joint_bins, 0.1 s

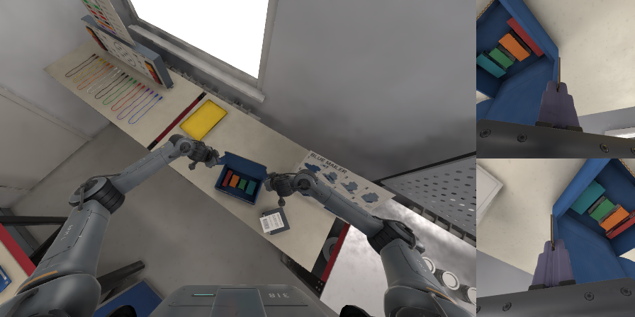R joints 22 41 -55 106 -52 -57 88, 408 -160 204, 33 8 -94, -38 92 -6, 2. L joints 48 31 -73 78 -54 -24 50, 518 111 204, 18 -28 -94, 92 39 6, 2. Torso joints 747. Base. Head 0 69. Camera 216 0 1004, 36 0 -93, 0 -100 0

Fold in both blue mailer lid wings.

127 123 128 127 122 117 146 0 127 130 125 134 132 122 145 1 127 128 128 128 128 128
